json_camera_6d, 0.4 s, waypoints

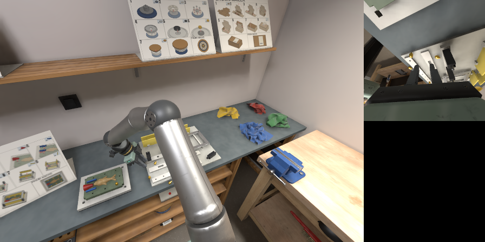R -203 226 773, 49 66 57, -13 -59 79, 27. Base. Camera 1604, 0 -80 -60
{"arm": {"position": [-0.203, 0.226, 0.773], "rotation": [-0.862, 0.466, 0.202, -0.134, -0.593, 0.794], "gripper": 0.027}, "base": [0.000, 0.000, 0.000]}

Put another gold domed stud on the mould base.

{"arm": {"position": [-0.190, 0.209, 0.786], "rotation": [-0.679, 0.661, -0.319, -0.691, -0.431, 0.580], "gripper": 0.027}, "base": [0.000, 0.000, 0.000]}
